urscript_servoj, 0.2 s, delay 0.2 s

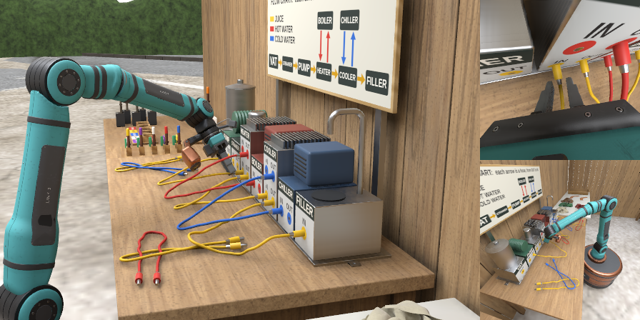R joints -32 9 102 -38 69 -134, 709 260 61, 36 -44 -82, -9 -89 44, 25. Base. Camera 180 -1420 536, 31 92 -24, 95 -32 -1
servoj([-0.5634, 0.1599, 1.7743, -0.6555, 1.2019, -2.3340])
rq_move(197)
set_base([0.000, 0.000, 0.0000])

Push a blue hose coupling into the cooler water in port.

servoj([-0.5874, 0.1442, 1.7406, -0.6230, 1.2602, -2.3366])
set_base([0.000, 0.000, -0.0002])
